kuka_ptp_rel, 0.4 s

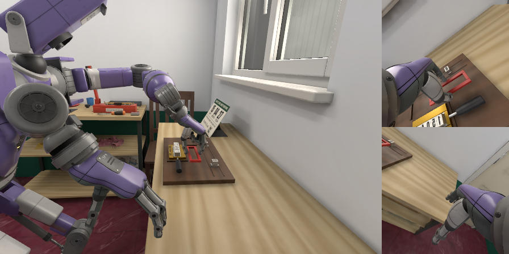R joints 36 71 10 136 60 -83 40, 440 -310 108, 0 0 -100, 100 0 0, 96, tips 15 -12 123, 21 106 124, 4 106 125, -13 107 122. L joints 132 34 -103 104 59 -71 81, 587 79 75, -5 -1 -100, -100 -6 5, 20, tips 15 -23 124, 15 -72 125, 6 -43 66, -10 -41 58. Torso joints 292. Camera 528 -614 372, 7 96 -28, 100 -6 4

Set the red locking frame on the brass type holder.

R: PTP_REL {A1 -0.04, A2 0.01, A3 0.21, A4 -0.05, A5 0.14, A6 -0.03, A7 -0.10}
L: PTP_REL {A1 2.29, A2 12.83, A3 -0.96, A4 7.21, A5 7.32, A6 0.14, A7 -7.92}
L: GRIP(5.6)
L: SET_middle({middle_x 0.0, middle_y -1.0, middle_z -1.5})
